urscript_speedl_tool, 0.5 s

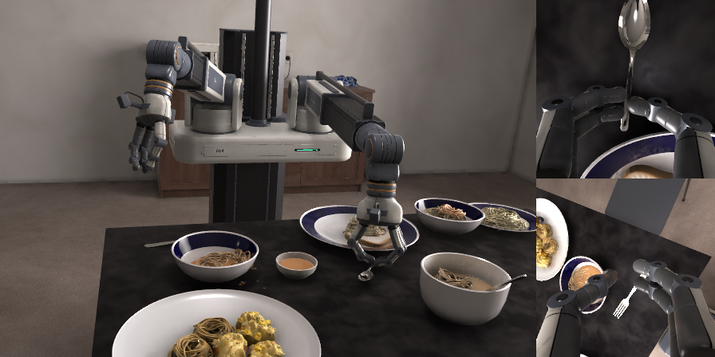R -240 292 1025, -8 89 -46, -65 30 70, 19, tips 0 -19 145, 12 17 147, -12 17 146. L 252 473 971, 0 98 -20, -92 8 39, 1, tips 0 11 129, 12 -7 130, -12 -8 130. Camera 483, 2 29 96, 100 -5 0

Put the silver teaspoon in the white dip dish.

speedl(in_tool([0.000, 0.000, 0.000, 0.00, 0.00, 0.00]), a=5) # right
rq_move(217) # right
set_thumb([0.000, 0.000, 0.000]) # right
set_index([0.000, 0.000, 0.000]) # right
set_middle([0.000, 0.000, 0.000]) # right
speedl(in_tool([0.005, -0.003, -0.026, 0.00, 0.00, 0.00]), a=5) # left
rq_move(254) # left
set_thumb([0.000, 0.000, 0.000]) # left
set_index([0.000, 0.000, 0.000]) # left
set_middle([0.000, 0.000, 0.000]) # left
